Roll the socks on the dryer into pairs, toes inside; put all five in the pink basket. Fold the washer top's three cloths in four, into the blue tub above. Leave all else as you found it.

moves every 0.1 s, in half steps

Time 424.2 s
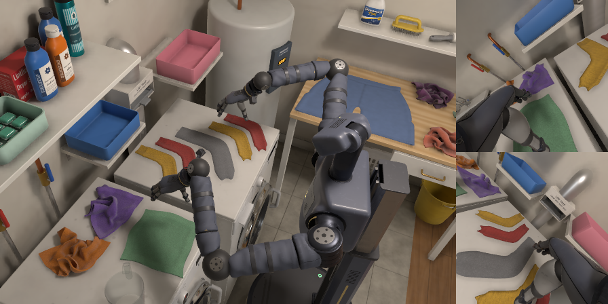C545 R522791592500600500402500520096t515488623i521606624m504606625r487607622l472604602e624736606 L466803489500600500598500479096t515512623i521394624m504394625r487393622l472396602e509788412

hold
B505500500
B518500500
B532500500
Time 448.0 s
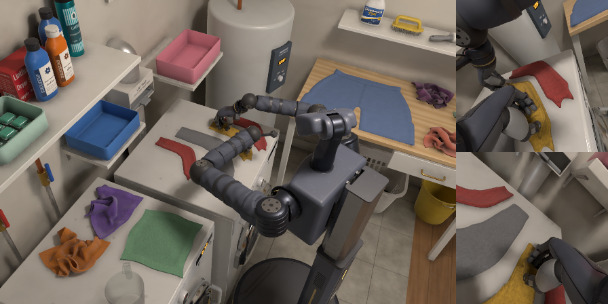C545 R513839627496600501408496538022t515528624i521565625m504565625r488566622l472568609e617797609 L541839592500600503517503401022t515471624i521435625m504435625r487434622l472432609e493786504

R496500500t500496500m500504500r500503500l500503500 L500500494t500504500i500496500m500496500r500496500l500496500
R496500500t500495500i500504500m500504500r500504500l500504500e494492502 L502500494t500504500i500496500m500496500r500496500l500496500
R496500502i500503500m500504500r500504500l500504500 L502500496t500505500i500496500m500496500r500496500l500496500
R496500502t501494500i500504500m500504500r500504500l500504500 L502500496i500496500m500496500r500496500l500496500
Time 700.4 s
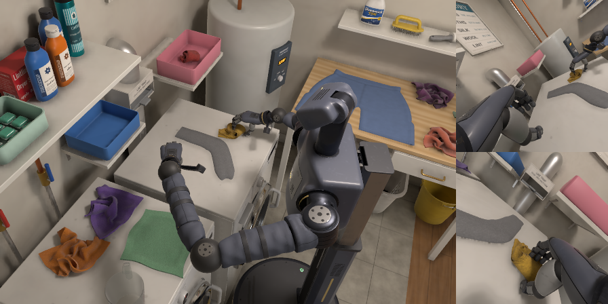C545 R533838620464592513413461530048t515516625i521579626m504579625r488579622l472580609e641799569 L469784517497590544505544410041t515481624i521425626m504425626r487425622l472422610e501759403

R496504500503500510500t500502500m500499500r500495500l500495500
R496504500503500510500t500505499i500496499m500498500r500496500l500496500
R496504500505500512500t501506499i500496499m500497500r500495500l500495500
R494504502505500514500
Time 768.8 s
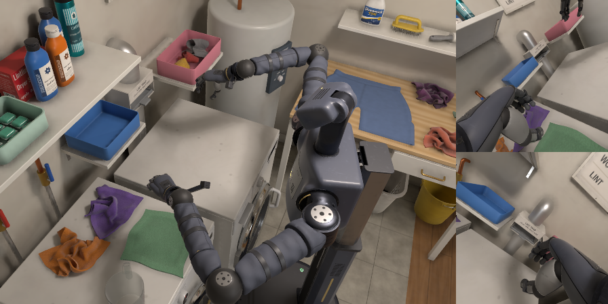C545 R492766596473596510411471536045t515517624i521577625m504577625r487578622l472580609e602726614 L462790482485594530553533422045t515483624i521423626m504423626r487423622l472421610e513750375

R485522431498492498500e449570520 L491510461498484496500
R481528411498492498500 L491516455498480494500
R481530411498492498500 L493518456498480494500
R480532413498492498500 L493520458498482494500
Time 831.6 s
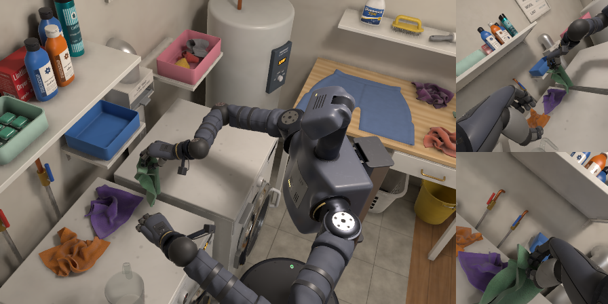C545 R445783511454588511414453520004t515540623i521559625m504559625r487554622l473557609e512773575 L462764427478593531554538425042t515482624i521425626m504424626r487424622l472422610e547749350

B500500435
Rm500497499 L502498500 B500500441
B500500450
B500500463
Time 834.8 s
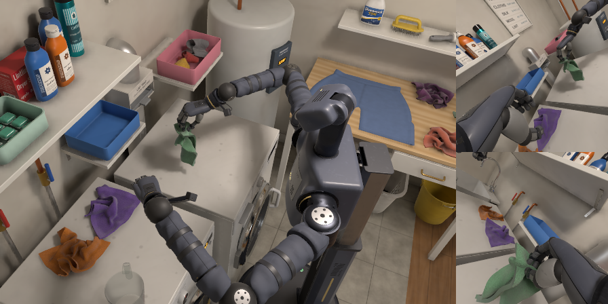C545 R475785563467594489411466470003t517540623i521559625m504558625r487554622l473557609e581751617 L455764458485593535536538415042t515482624i521425626m504424626r487424622l472422610e521749365

R528504528502468494500
R528504528502466494500
R526502528502466496500
R526502526504466496500
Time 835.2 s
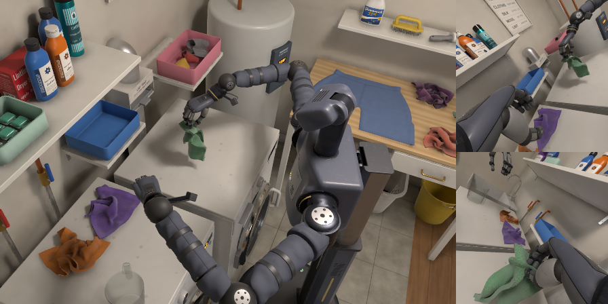C545 R481786569474595483420469449003t517540623i521559625m504558624r487554622l473557609e587747617 L454764458485593535536538415042t515482624i521425626m504424626r487424622l472422610e521749365

R528504526504466494500
R528504524504468496500
R526502524504470496500
R524500522502472496500
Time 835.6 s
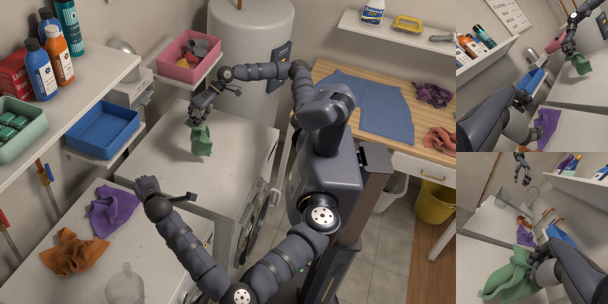C545 R488787575482596481434474430003t517540623i521559625m504558624r487554622l473557609e588747617 L454764458485593535536538415042t515482624i521425626m504424626r487424622l472422610e521749365

R519500519502476498500
R515502513502480498500
R511502509502486498500
R504500506502492500500
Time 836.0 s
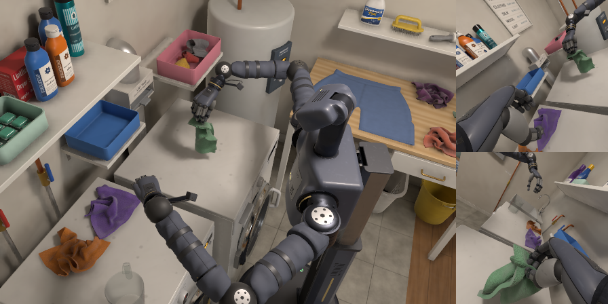C545 R491787578486597479445475421003t517540623i521559625m504557624r487554622l473557609e587747617 L454764458485593535536537415042t515482624i521425626m504424626r487424622l472422610e521749365

hold
hold
hold
hold
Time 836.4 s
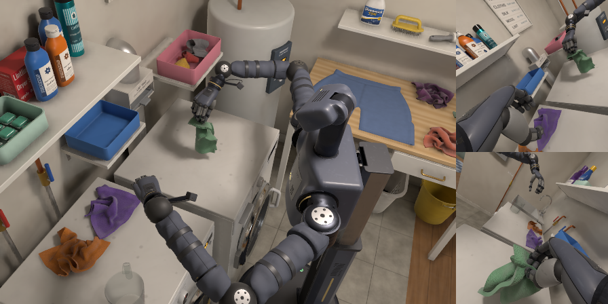C545 R491787579486597480446475420003t517540623i521559625m504557624r487554622l473557609e587748617 L454764458485593535536537415042t515482624i521425626m504424626r487424622l472422610e521749365

hold
hold
hold
hold
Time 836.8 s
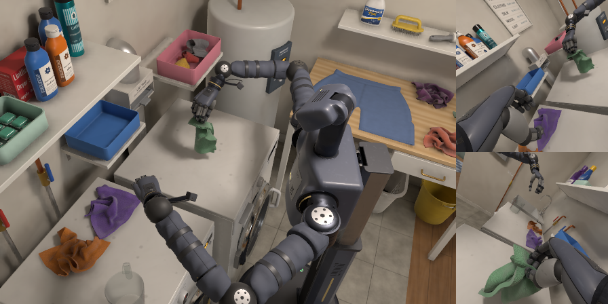C545 R491787579486597480446475420003t517540623i521559625m504557624r487554622l473557609e587748617 L454764458485593535536537415042t515482624i521425626m504424626r487424622l472422610e521749365

hold
hold
hold
R489502481498500500500
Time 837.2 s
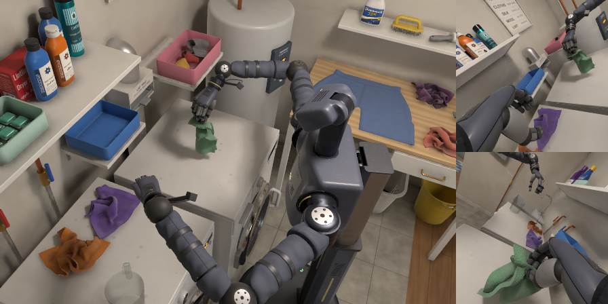C545 R491787579486597480446475420003t517540623i521559625m504557624r487554622l473557609e587748617 L454764458485593535536537415042t515482624i521425626m504424626r487424622l472422610e521749365

R475502460
R462502441496498502500
R453504429494498504500
R448504424492498507500e441530490
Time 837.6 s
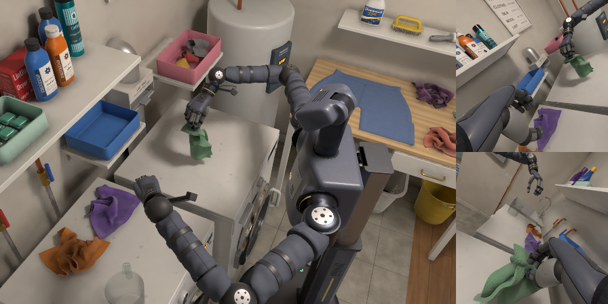C545 R483788566485596477447472420003t517540623i521559625m504557624r487554622l473557609e577754616 L454764458485593534536537415042t515482624i521425626m504424626r487424622l472422610e521749365

R450504423492498507500e443526488
R452506425492498505500
R453506429492498505500
R459508439490498507500
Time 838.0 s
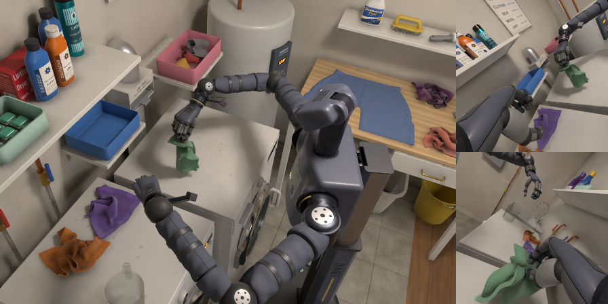C545 R472789550482594471449466421003t517541623i521559625m504557624r487554622l473557609e564760612 L455764458485593534536537415042t515482624i521425626m504424626r487424622l472422610e521749365

R470510452490498507500
R484514475492500507500
R498516498492502507500
R511522517492500507500
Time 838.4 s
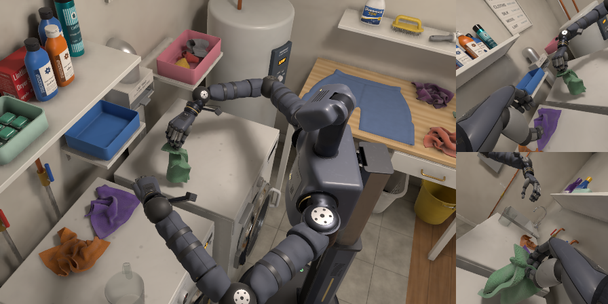C545 R468792543478591465451458423003t517541623i521559625m504557624r487554622l473557609e560764610 L454764458485593535536538415042t515482624i521425626m504424626r487424622l472422610e521748365

R520530531492500505500
R525536538492500505500
R527540538494500504500
R527542538494500502500
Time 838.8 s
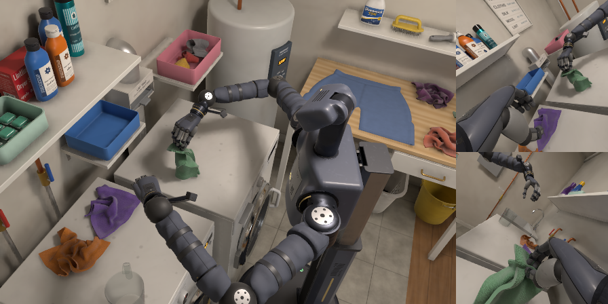C545 R473799550474588460453452426002t517541623i521559625m504558624r487554622l473557609e569765613 L454764458485593535536538415042t515482624i521425626m504424626r487424622l472422610e521749365

R525542536494500502500
R523546536496500502500e527496506
R525548536496500502500
R525548536
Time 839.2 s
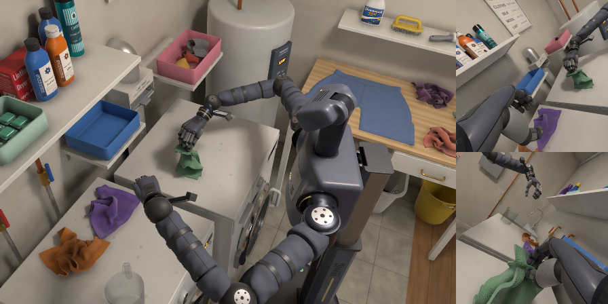C545 R478810559473586457454449428002t516541623i521559625m504558624r487554622l473557609e575765614 L454764458485593535536538415042t515482624i521425626m504424626r487424622l472422610e521749365

R525546536498498502500
R525546536
R525546536e520520497
R525546538e522528494
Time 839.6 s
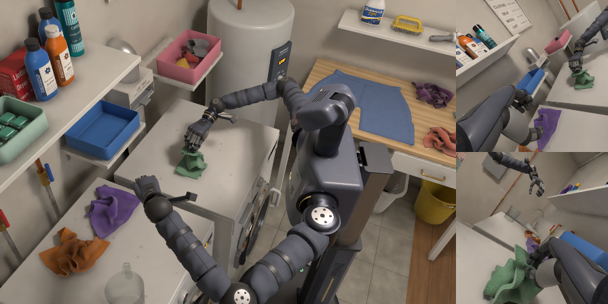C545 R483820567472585456455447428002t516541623i521559625m504558624r487554622l473557609e579768614 L454764458485593535536538415042t515482624i521425626m504424626r487424622l472422610e521749365

R527546540e520526495
R525546540e520526493
R525546540502500498500e517530491
R525544538504500498500e517532489
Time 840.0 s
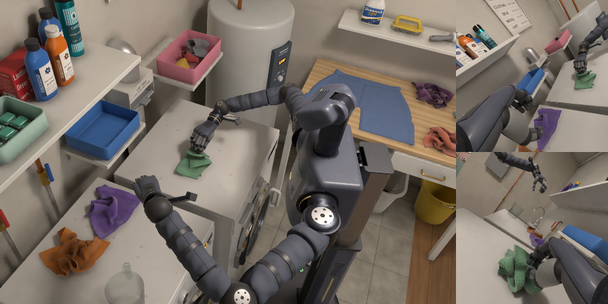C545 R489830576472585456455448428002t516541623i521559625m504558624r487554622l473557609e583774612 L454764458485593535536538415042t515482624i521425626m504424626r487424622l472422610e521749365

R523538534e517532489
R518530527502500498500e513528489
R513522519e509524489
R507512510e506514494
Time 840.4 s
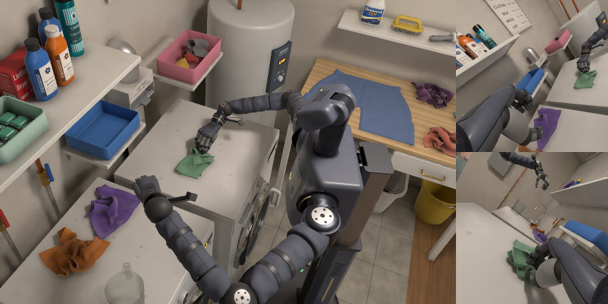C545 R493837582473586457454449427003t516541623i521559625m504558624r487554622l473557609e586781610 L454764458485593535536538415042t515482624i521425626m504424626r487424622l472422610e521749365

Re502504498
R500502500502500500500
hold
hold
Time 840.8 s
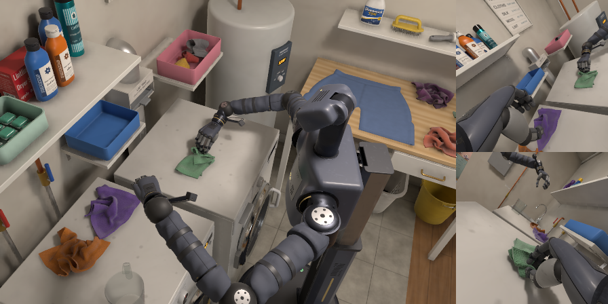C545 R494837583473587458454450427003t516541623i521559625m504558624r487554622l473557609e587781610 L455764458485593535536538415042t515482624i521425626m504424626r487424622l472422610e521749365

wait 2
R502500502
R502500506
R505500508t500503499i500496499m500499500r500501500l499501500
R505500510t500495500i500501500m500503500r500506500l499506500
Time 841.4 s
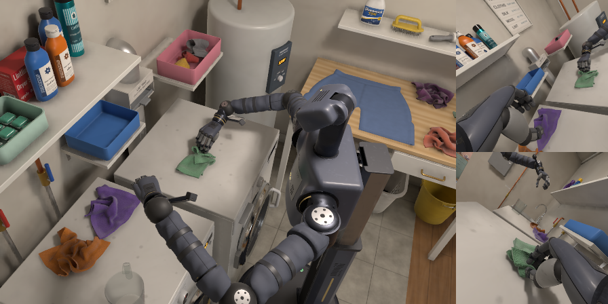C545 R494837584473587458454450427003t516540623i521559625m504558625r487555622l472557609e587781610 L455764458485593535536538415042t515482624i521425626m504424626r487424622l472422610e521749365

R507498512t499489502i500505501m500506501r500509500l500507500
R509498513i500504501l500507500e506502500
R514498521t499491501i500506500m500507500r500507500l500507500e508502499
R516496529t500496500i500503500m500503500r500504500e510502499
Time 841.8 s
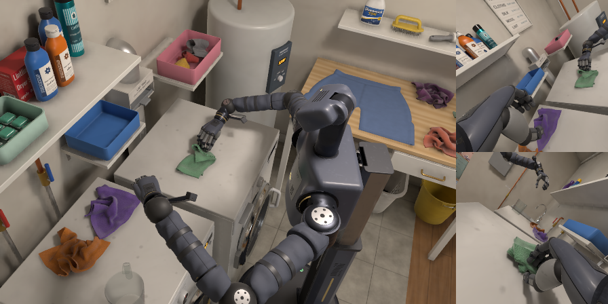C545 R497837588473587458454450427021t515529625i521565625m504566625r487565621l472566609e588780610 L454764458485593535536538415042t515482624i521425626m504424626r487424622l472422610e521749365

R523496538502500498500t500496500i500504500m500503500r500504500l500505500e514500499
R525496540t500497500m500502500r500503500e514500499
R523494534504500498500t500496500i500503500m500503500r500503500l500503500e512494501
R518490525506500496500m500503500r500503500l500503500
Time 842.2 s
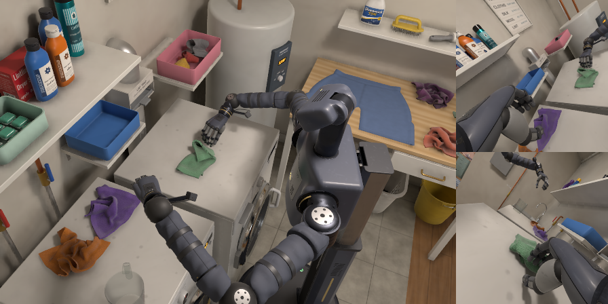C545 R502836596475588460453452426029t515525624i521569626m504569625r487569622l472571609e591780610 L454764458485593535536538415042t515482624i521425626m504424626r487424622l472422610e521749365

R509478511510500493500t500497500i500502500r500503500l500503500
R502464498513500491500t500497500i500503500m500503500r500503500l500503500
R499452490519500489500
R497442488521500486500t501497500i500503500m500503500r500503500l500503500e505430520
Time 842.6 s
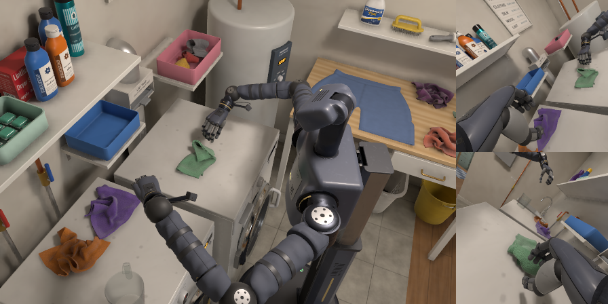C545 R503827596482594471450466421035t514522624i521572626m504572625r487572622l472574609e593769614 L454764458485593534536537415042t515482624i521425626m504424626r487424622l472422610e521749365

R497448490519500487500e501440514
R499460492515500491500
R500478496508500495500t500499500
R500494498
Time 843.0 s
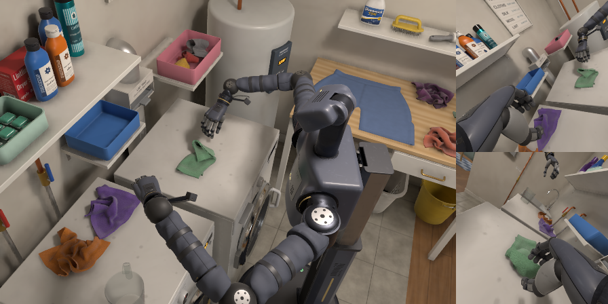C545 R503820595487597480448476418038t515520624i521573626m504573625r487574622l472576609e593759616 L454764458485593535536538415042t515482624i521425626m504424626r487424622l472422610e521749365

hold
hold
R487502483502500498500t500501500i500499500m500499500r500499500l500499500e486496501 L503506508500498500500
R475504464506500496500r500498500e476504500 L507510518498496498500r500501500l500501500
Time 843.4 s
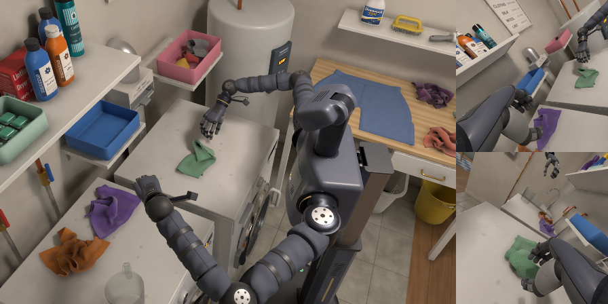C545 R501821592489597481448478418037t515521624i521573626m504573625r487574622l472575609e592759616 L455765459485593534537537415042t515482624i521425626m504424626r487424622l472422610e521749365

R467504454510500495500t500506499i500497499e476528496 L508514525498496498500
R462506449510500495500t500501500i500499500m500499500e471554490 L510514527498496498500
R458506445510500495500t500502500i500498500r500499500l500499500e461560487 L512518531498494498500
R456506441512500493500t500505500i500497500m500498500e451554484 L513520539498492498500
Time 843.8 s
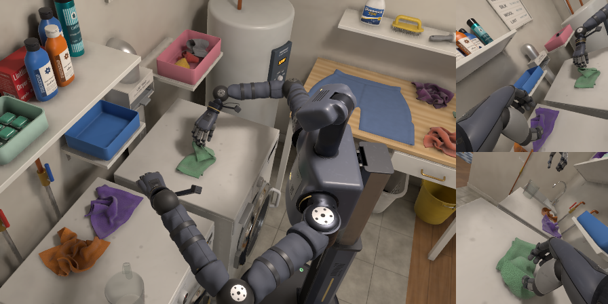C545 R493822581493599489447487416033t515523624i521571625m504572625r487572622l472575609e585768614 L457768466486594532542535416042t515482624i521425626m504424626r487425622l472423610e519748366

R458508441513500491500t500501500i500499500m500499500r500499500l500498500e447548482 L516526547496492496500m500501500
R465510455514500493500t500499500m500499500 L518528551496492496500
R478516474512500493500 L518530553498492496500
R493524488512500493500t500498500i500501500 L520528555498490496500
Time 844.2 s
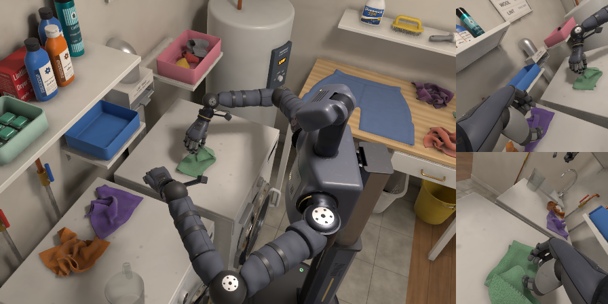C545 R486826573500600498447499415032t515524624i521570625m504571625r487571622l472573609e575777610 L461775477487595528548531418041t515482624i521425626m504425625r487425622l472423610e515747372

R500534496514500493500i500501500r500501500l500501500 L522530555496490496500
R500544500514500493500t500499500m500501500 L520528553496490496500
R500542500512500493500t500499500i500501500 L518530551496490494500
R500534500508500495500 L518530549498492494500
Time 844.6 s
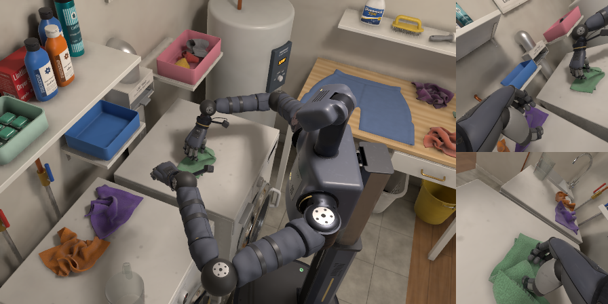C545 R486834573505600508447509416034t515523624i521571625m504571625r487572622l472574609e571781608 L465782489488596524555527421041t515482624i521425626m504425625r487425622l472423610e509747380

R500522502506500498500t500502500i500499500m500499500r500494500l501494500 L515528543498492496500e481500536
R504510502t500507499i499496499m500498499e500504498 L515524537498492498500e482502533
R504500504500500500500t500505500i500495500m500495500r500496500l500496500e502496502 L514520533498494498500t500499500i500501500
Rt500501500i500499500m500499500r500498500l500498500 L512520529498494496500
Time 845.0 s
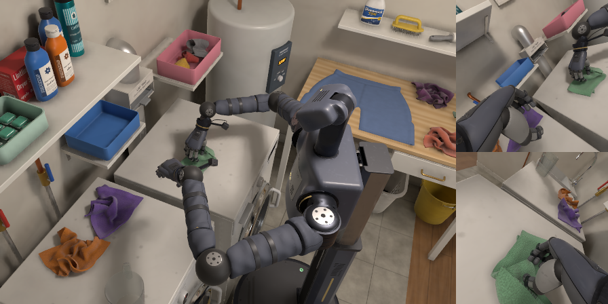C545 R487836574506599510447511416025t515528624i521567625m504568625r487567622l473568609e571781608 L468787497489597522560524424041t515481624i521426626m504425625r487425622l472423610e505748388

R502500504498500500500t500503499i500498500m500499500r500498500l500498500 L508520525498494496500
R502500504498500502500t501507498i500496499m500498499r500496500l500497500 L508520523498496496500
R502500504498500502500 L510518521498496496500
R504500504m500498500 L510516521498496498500
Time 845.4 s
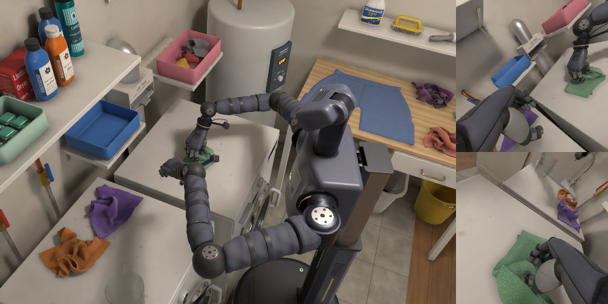C545 R487837575505600508447510416017t516533622i521564624m504566624r487563622l472566609e572781608 L470791502491598520563521426040t516481624i521426626m504425625r487425622l472423610e503750394

R504500506498500500500t500502500l500499500 L507518520498496498500r500501500
R502498504496500502500l500499500 L507518518500494496500
R502500502t500502500i500499500m500499500r500499500l500498500 L507516518500494496500
R502500502i500498500 L507516518498496498500
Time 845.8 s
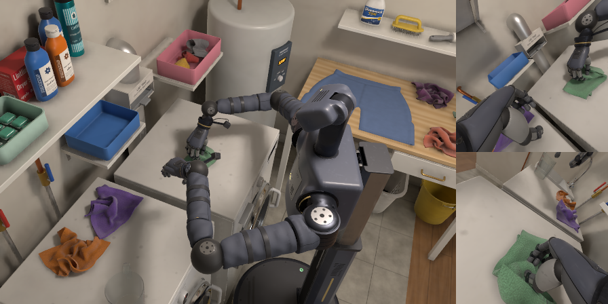C545 R488837575504600506447508416015t516535622i521564624m504566625r487562622l472564609e573780608 L472795506493598519567518428040t516481624i521426626m504425625r487426622l472423610e502753398

Rm500498500r500499500 L507516518498498498500
Rt500502500i500498500r500499500l500499500 L507516518500496496500
R500500500r500498500l500499500 L507516516500496496500m500501500l500501500
Rt500502500i500498500m500499500l500498500 L505516516500496498500
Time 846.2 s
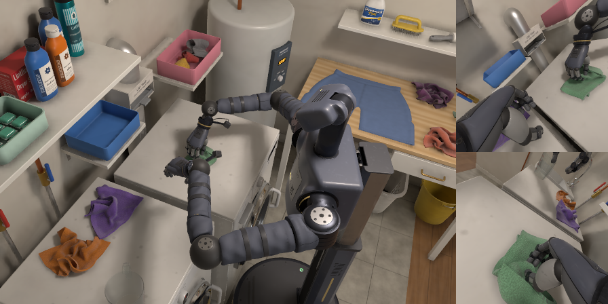C545 R488837576504600506447508416012t516536622i521562625m504564625r487561622l472563609e573780609 L473799510495598518569516430040t516481624i521426626m504426625r487426622l472423610e501755403

R502494502498500502500i500498500m500498500 L505514516498496498500
R505480508492502505500t500502500i500497500r500499500 L507514518498496496500
R509468511487504509500t500502500m500498500r500498500l500499500 L507514518500496498500
R513460515483506511500t500503500l500498500 L507516518500496498500
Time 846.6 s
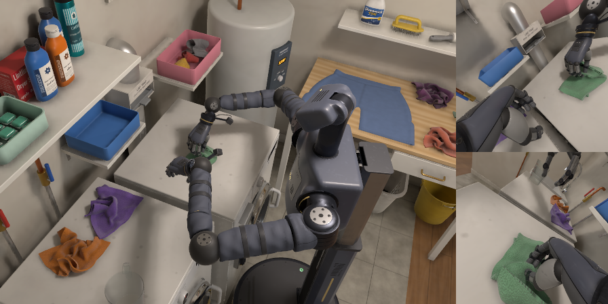C545 R489831577499600499445499417009t516537623i521560625m504562625r487559622l472561609e577777610 L475802514496599517572514432040t516481624i521426626m504426625r487426622l472424610e500757407

R515460517483506511500i500497499m500498500r500498500 L507516516498496498500
R515468519483506511500t500503499r500498500l500498500 L507514516498496498500e497500518
R518480521487510509500t500503499i500497499m500498500l500498500 L507514518500496498500t499499500
R520490523490514507500 L507516520500496498500
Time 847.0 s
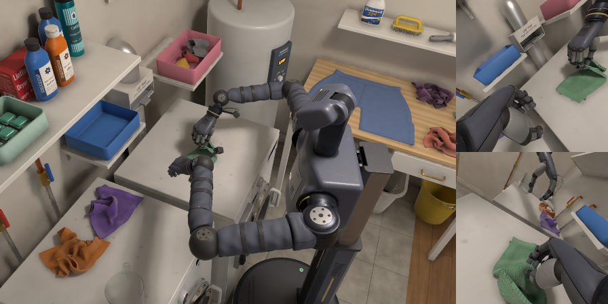C545 R493825581491599488440485421005t516539622i521559624m504560625r487557622l472559609e585769614 L476806518498599516574512434039t515481624i521426626m504426625r487426622l472424610e499758412

R524498522492516505500r500499500e531432516 L507516518498496498500t500499500
R523500518494516504500e513406515 L507512518498496498500
R523498516496516504500e493380511 L505512516
R526500520496520502500e490388503 L505512516500498498500e501504508
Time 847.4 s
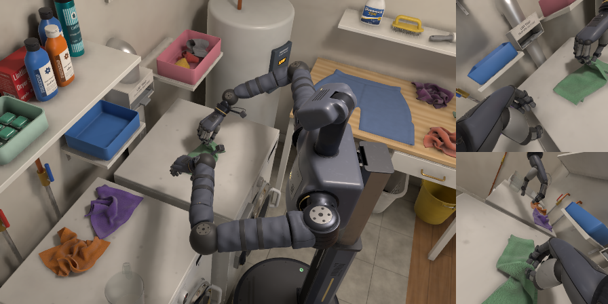C545 R498825586486598486431480430005t516539623i521558624m504560625r487556622l472558609e588748617 L478809522499599515576510435039t515480624i521426626m504426625r487426622l472424610e499760417

R528502526496524502500m500499500e502422496 L507514518500496498500e500506522
R528498528498522504500e522456496 L507512520498496498500e500510524
R526498526498520502500l500499500e534484497 L507510520498496500500e502512522
R526500520498518502500i499498500e536498497 L509510519498496500500e502508522
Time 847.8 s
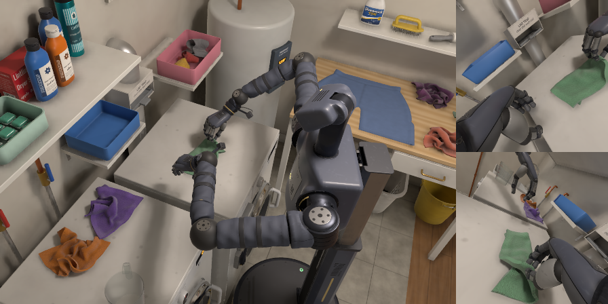C545 R503825592481597487421477443005t516539623i521558624m504559625r487556622l472558609e592737616 L479811526499599514578509438039t515480624i521426626m504426625r487426622l472424610e499762422

R523502516498518502500e538504497 L509514519e502506524
R523502516498518502500t500503499r500499500e542508497 L505514520500496498500
R528502520498520502500i500497499m500499499e544502493 L508514523500496498500
R528502520498520502500e541500491 L510514525500496498500
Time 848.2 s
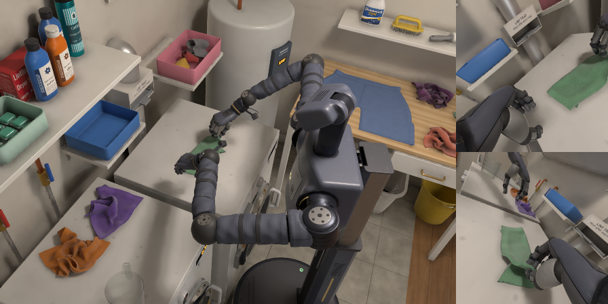C545 R509825596478597489414475456004t515539623i521558625m504559624r487555622l472557609e601738615 L481815531501599513579507440039t515480624i521426626m504426625r487426622l472424610e500763428

R523500516498518500500e536504493 L510512521500496498500
R515498511498512500500m500499500e526504494 L505508514
hold
hold
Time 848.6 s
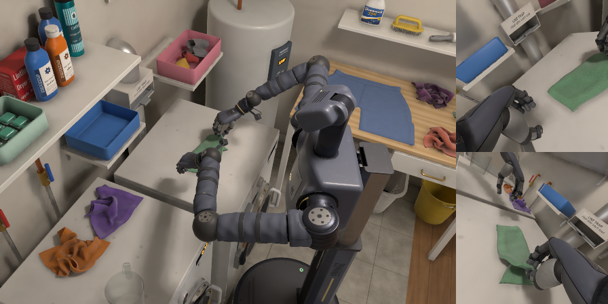C545 R511825598476597489411474463004t515539623i521558624m504559625r487555621l472557609e607739614 L482816534501599513580507441039t515480624i521426626m504426625r487426622l472424610e500765431

hold
hold
hold
R502500500500504500500 L509508517500504500500i500501500r500501500l500501500
R500500498500508500500 L519520537502508500500t500499500m500501500
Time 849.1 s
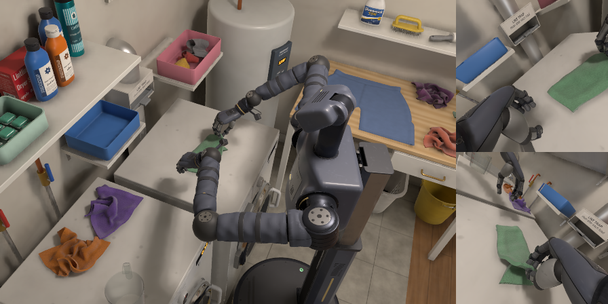C545 R511825598476597490410474464004t515539623i521558624m504559625r487555621l472557609e607738614 L483817535501599513580507440039t515480624i521426626m504426625r487426622l472424610e501766432

R500500498500512498500 L528528554506512500500e519542537
R502500500500516496500 L533534564508514499500i500501500e525550542
R502500500500518496500e504492498 L535538564506514500500e526538548
R502500498498520496500 L535540560506514500500e523528546
